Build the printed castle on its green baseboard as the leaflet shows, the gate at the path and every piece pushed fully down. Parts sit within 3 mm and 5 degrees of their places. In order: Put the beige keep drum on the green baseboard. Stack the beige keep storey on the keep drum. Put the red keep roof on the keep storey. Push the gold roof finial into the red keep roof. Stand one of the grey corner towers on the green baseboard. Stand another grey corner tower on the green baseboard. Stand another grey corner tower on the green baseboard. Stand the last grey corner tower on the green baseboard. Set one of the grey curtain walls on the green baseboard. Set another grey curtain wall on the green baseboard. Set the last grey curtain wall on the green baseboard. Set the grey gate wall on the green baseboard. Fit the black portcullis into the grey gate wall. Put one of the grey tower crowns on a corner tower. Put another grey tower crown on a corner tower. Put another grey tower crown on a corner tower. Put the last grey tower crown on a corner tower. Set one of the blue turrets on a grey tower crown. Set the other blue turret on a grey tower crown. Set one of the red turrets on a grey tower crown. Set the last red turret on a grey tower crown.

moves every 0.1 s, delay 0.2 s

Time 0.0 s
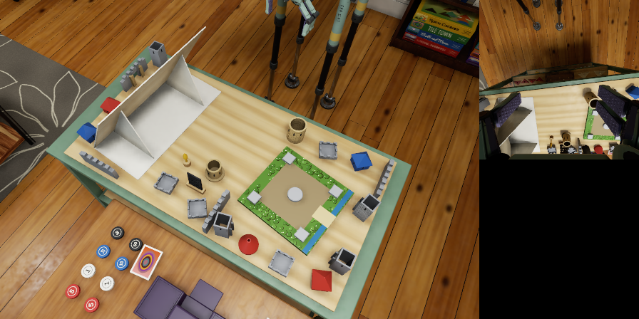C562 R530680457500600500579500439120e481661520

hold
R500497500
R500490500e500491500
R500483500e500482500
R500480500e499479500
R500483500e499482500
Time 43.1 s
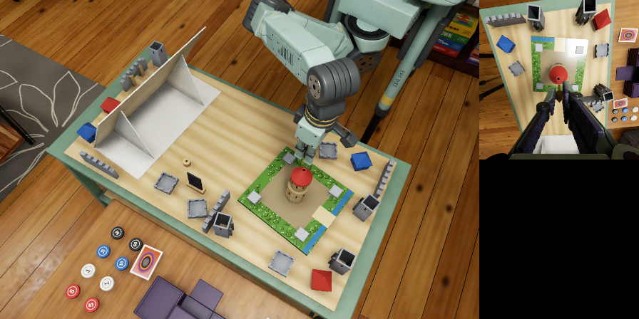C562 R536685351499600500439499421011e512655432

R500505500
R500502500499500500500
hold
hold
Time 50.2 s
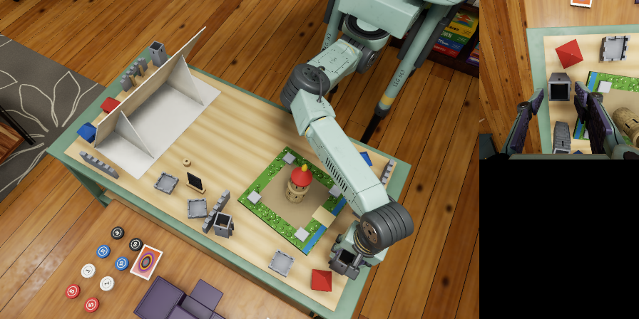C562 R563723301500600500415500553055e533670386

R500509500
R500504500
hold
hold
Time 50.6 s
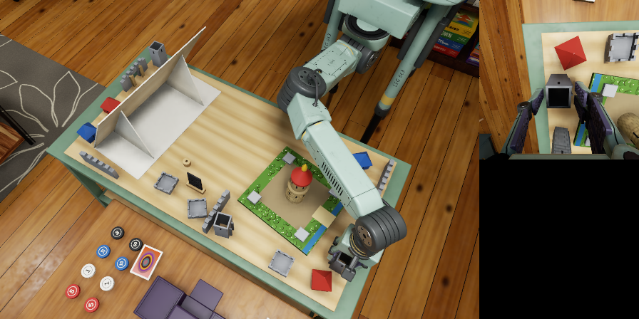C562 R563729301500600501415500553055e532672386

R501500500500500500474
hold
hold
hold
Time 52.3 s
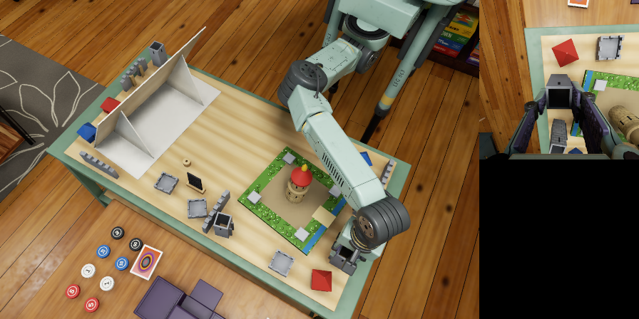C562 R559717304500600500416500555039e531667389

R468482526500506500500e476500525
R469492525501505500500e479499525
R474504522501504500500
R479516517501504500500
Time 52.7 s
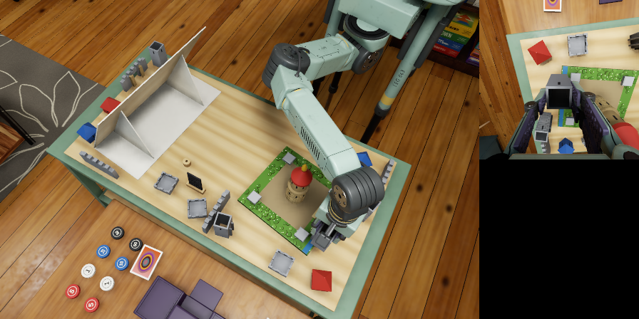C562 R546710315500600500421500561039e522665401

R486523511500503500500
R493521506
R498513502
R499506500
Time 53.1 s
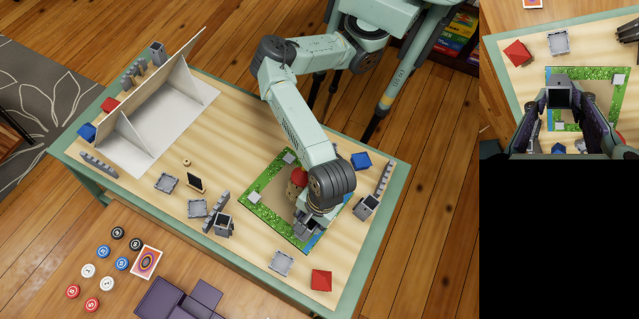C562 R539719320500600500424500565039e515668407

R500503500
hold
R500501500
hold
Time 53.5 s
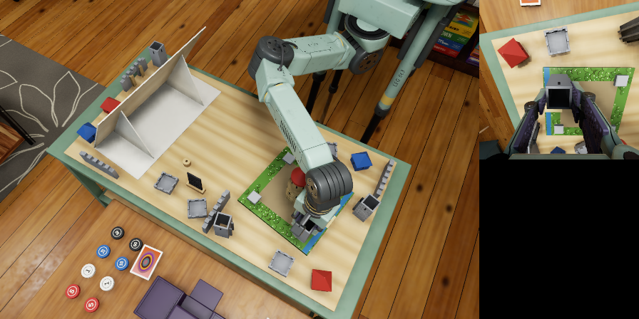C562 R539720320500600500424500565039e515668407

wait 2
R500500500501500500500
R500502500
R501505500
R501506500
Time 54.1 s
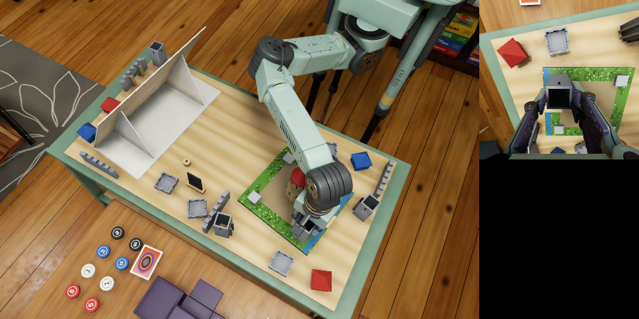C562 R539721320500600500424500565039e515669407

R500505500
R499505500
R500506500
R500506500
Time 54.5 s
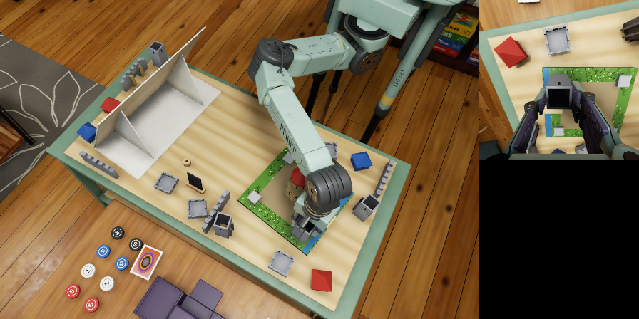C562 R539723320500600501424500565039e515670407

R500505500
hold
hold
R500500500
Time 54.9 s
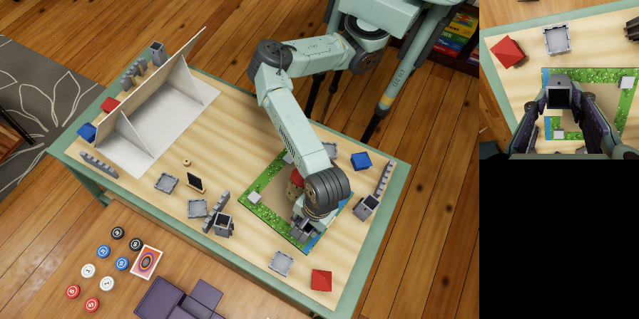C562 R539725320500600500424500565039e514670407

hold
hold
hold
R500500500500500500514
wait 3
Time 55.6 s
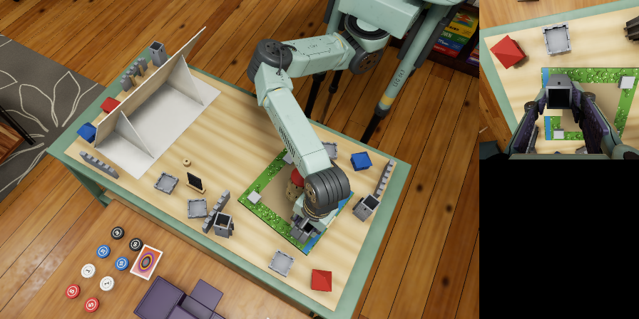C562 R539725320500600500424500565040e514670407

hold
hold
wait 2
R500494500
R500487499
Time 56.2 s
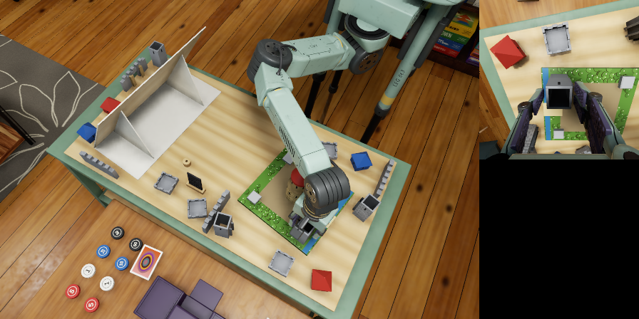C562 R539725320500600500424500565053e514670407

R498475500500502500500
R494466501501504500500
R485469501500509500500
R477477502500514500500
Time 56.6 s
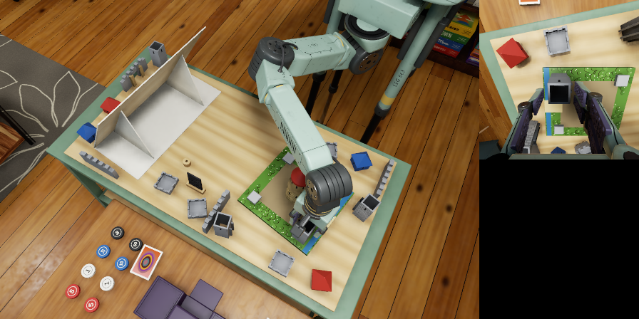C562 R538717320500600501425500566053e517666407

R471489503500517500500
R469498502500518500500
R470502502500518500500
R469503502500519501500
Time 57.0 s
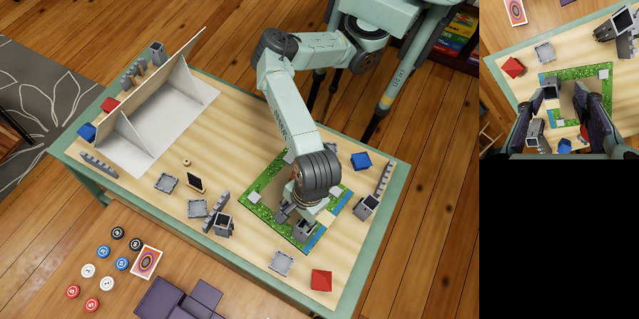C562 R528709321500600500441500581053e516663410

R470503503500518501500
R470503503500518500500
R469504502500518500500
R469504502500518501500
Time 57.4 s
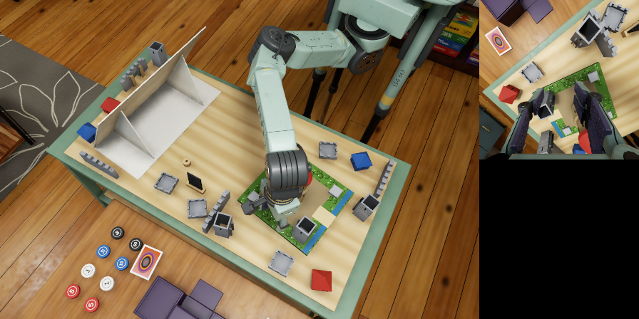C562 R514710323500600501467500594053e515664411

R470503502500518501500
R470502502499518501500
R469504503500518501500
R469506503500518500500
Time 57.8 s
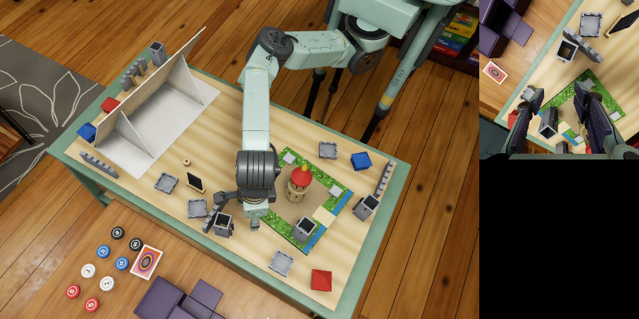C562 R500711324500600500494500600053e514666411

R473512502499517500500
R476519502500515501500
R484519501500509501500
R494514500500504500500
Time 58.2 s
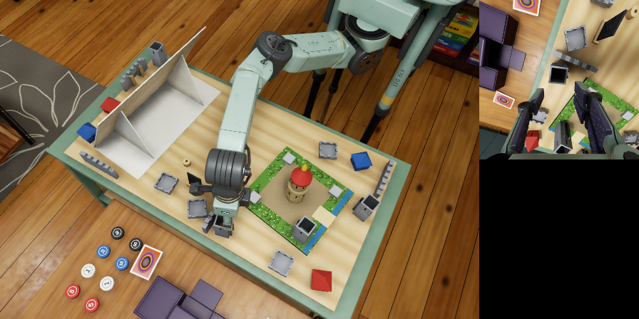C562 R488715325500600500521500598053e513669410

R499507500
R499504500
hold
R500501500
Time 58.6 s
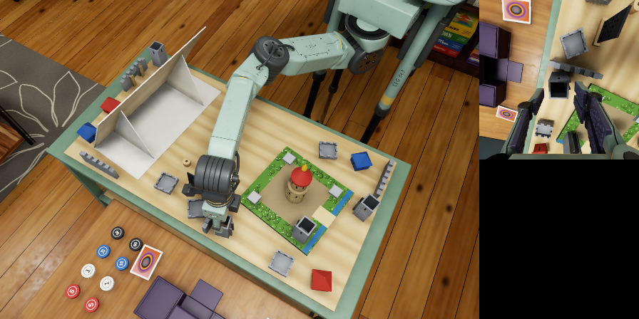C562 R485721325500600500527500596053e512671410

hold
hold
R501503500500501501500
R501507500
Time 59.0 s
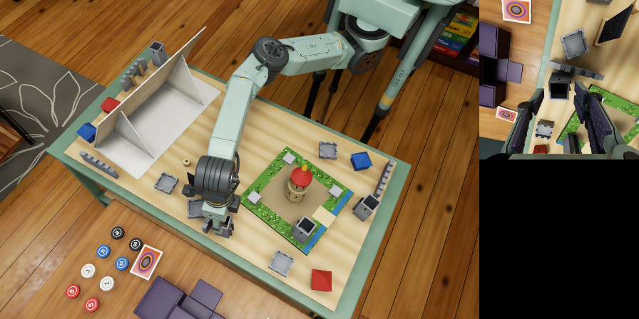C562 R485721325500600500527500596053e512671410

R501512500
R500517499
R500515499
R500510500
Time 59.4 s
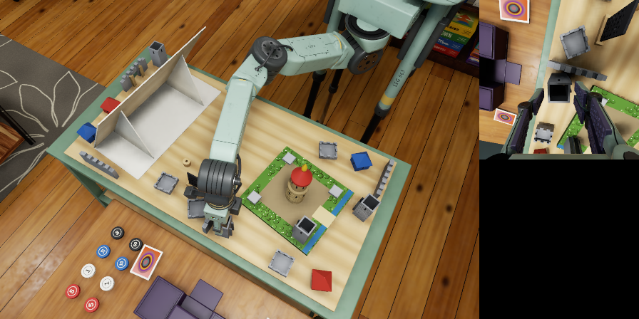C562 R485726325499600500528500596053e511673411

hold
hold
R500500500499500500475
hold
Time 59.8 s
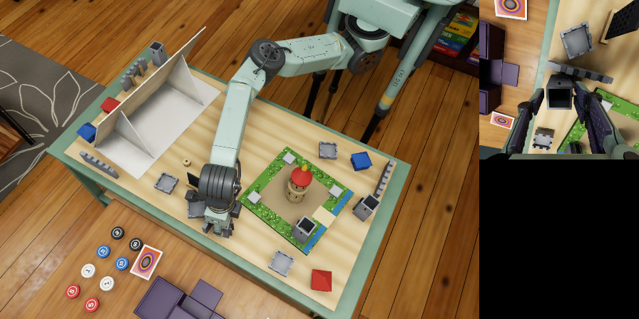C562 R485729325499600500528500596053e510674411

hold
hold
hold
hold
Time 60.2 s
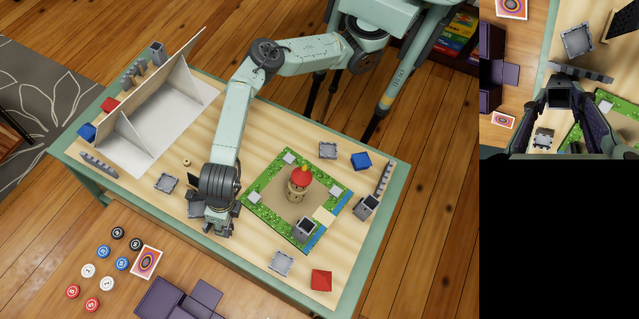C562 R485729325499600499528501596040e510674412

hold
hold
hold
hold
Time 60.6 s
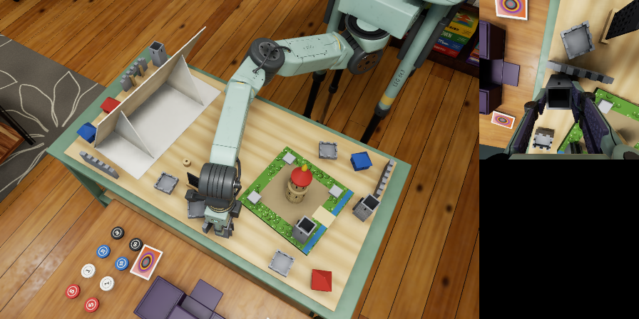C562 R485729325499600499528501596039e510674412

R500494500
R501487501
R503478503500502500500
R507472507500504500500
R514472516501508500500
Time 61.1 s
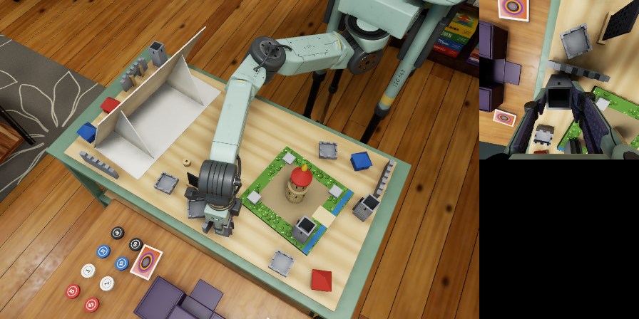C562 R486724325499600499529501596039e511672412

R522476524501513499500e495484528
R527480530500515499500e490490534
R529483532500516499500e488497535
R527492530501516499500e491499531
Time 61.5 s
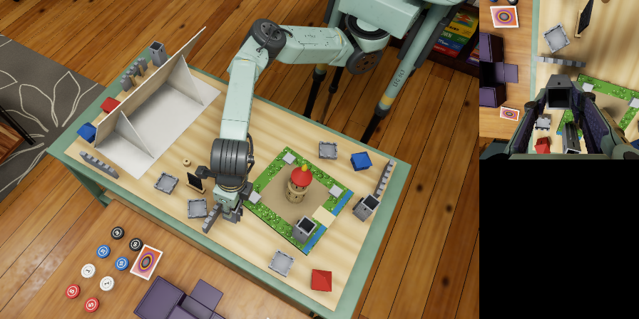C562 R494713335499600499545501590039e509665423

R523503526501514499500e494498526
R519516520501510499500e490511520
R514523514501507499500e488521514
R507521507500504499500e493514507
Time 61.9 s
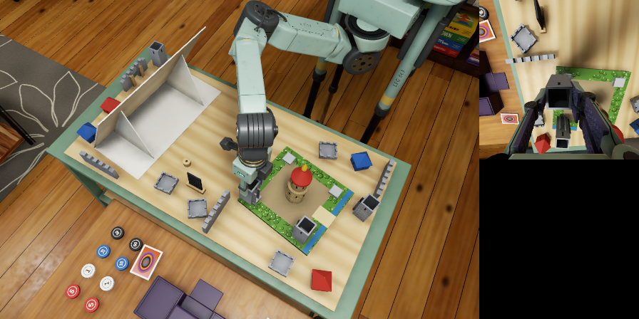C562 R505713346499600500562501579039e505666436

R502514503500502499500e497507503
R500507501
R500504500
hold
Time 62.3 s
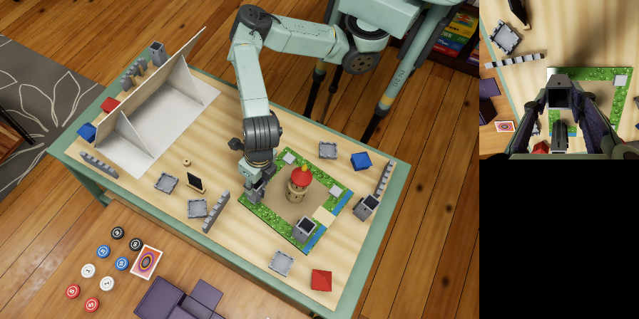C562 R507720348500600500565500576039e503670438

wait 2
R500501500
R500503499
R500505499
R500505500
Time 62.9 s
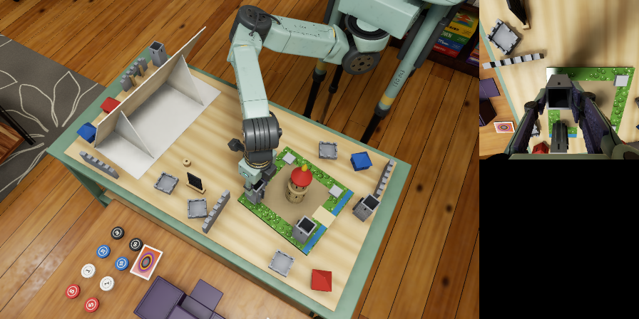C562 R507721348500600500565500576039e503671438

R500505500
R500505500
R500506500
R500506500
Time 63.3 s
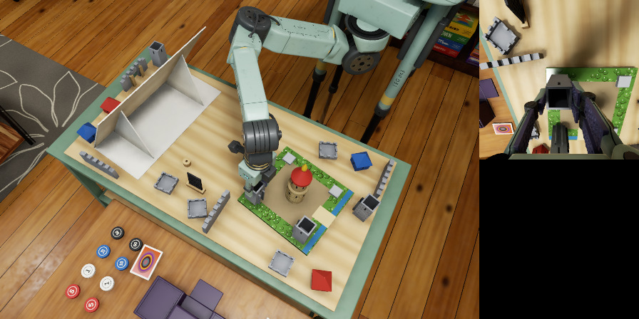C562 R507723348500600500565500576039e502672438

R500505500
R500504500
hold
hold
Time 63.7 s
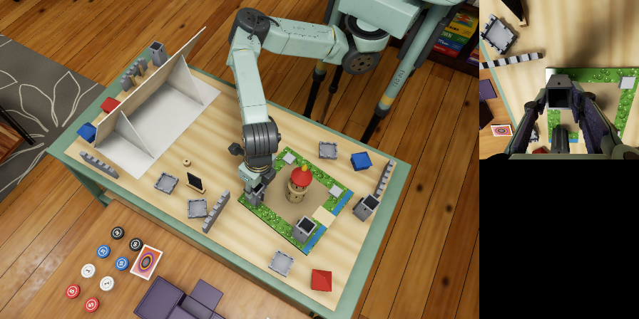C562 R507725348500600500565500576039e502672438

R500500500
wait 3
R500500500500500500514
hold
hold
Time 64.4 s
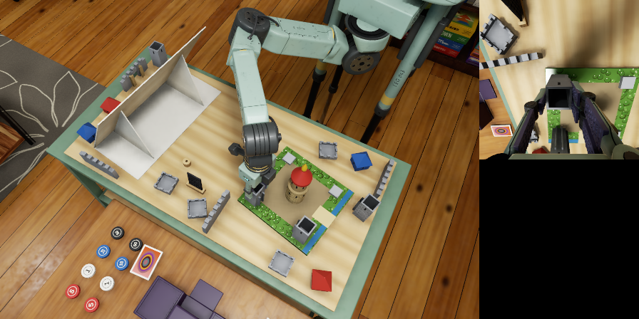C562 R507725348500600500565500576039e502672438

hold
hold
hold
hold
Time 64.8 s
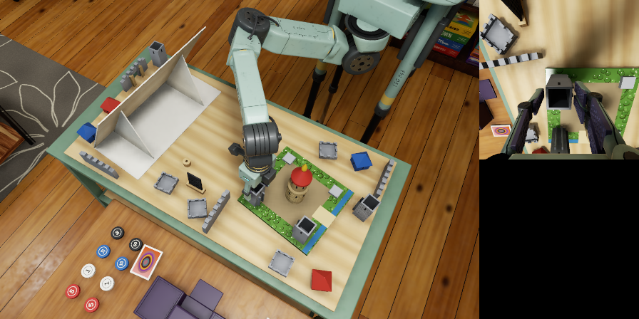C562 R507725348500600500565500576053e502672438

hold
R500495500
R499487500
R498475502
R496466504
R489466513500499500500
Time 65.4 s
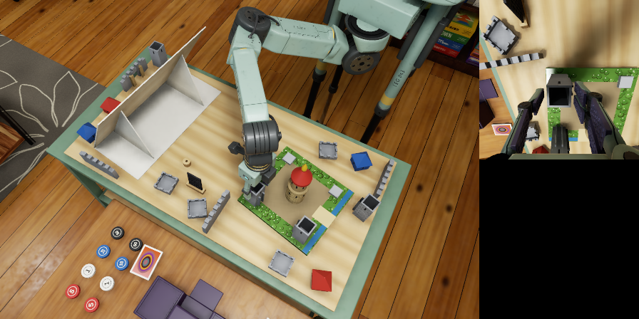C562 R506721348500600500565500576053e503670438

R480472522500498500500
R472476529500498500500
R468478533500498500500
R467478534500498500500
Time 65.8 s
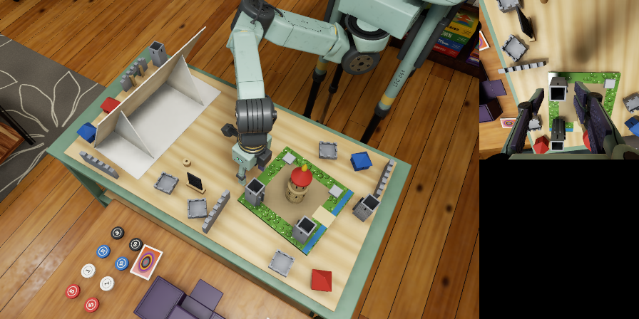C562 R500707355500600499563501577053e504664445

R466478534500497500500
R465479533501497500500
R466479532501498500500e502498515
R466478533501498501500e502498513
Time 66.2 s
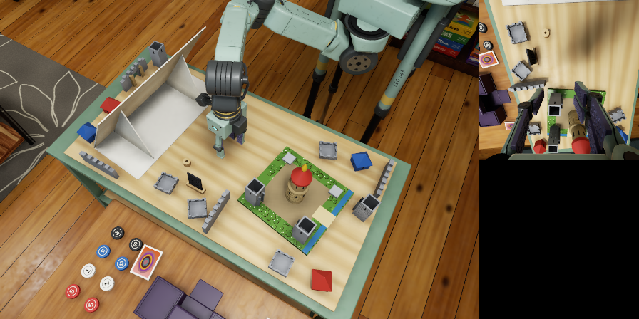C562 R485697370500600499560501580053e505662456

R465479534501498501500
R466478533500498500500
R466478534500498500500
R466478534501497501500
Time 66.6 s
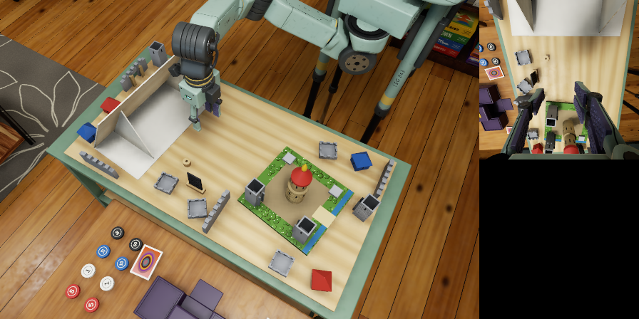C562 R470688385500600499558500582053e506661461

R467479534501497501500
R469482535e506489500
R470486536500498500500e507487499
R470491539500497501500e505491501
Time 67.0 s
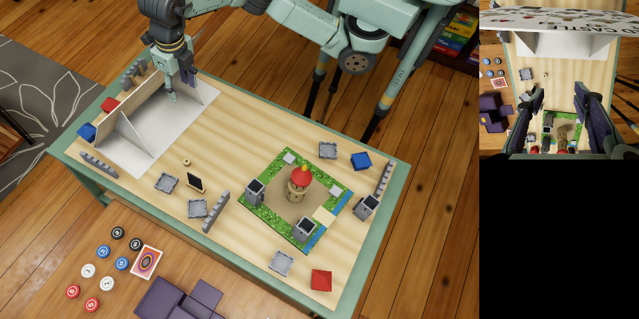C562 R455678400500600499554500584053e508657461

R470497541501498501500e503496501
R471501542501498501500e501499501
R474504542501497501500e499501503
R479513539e498506512
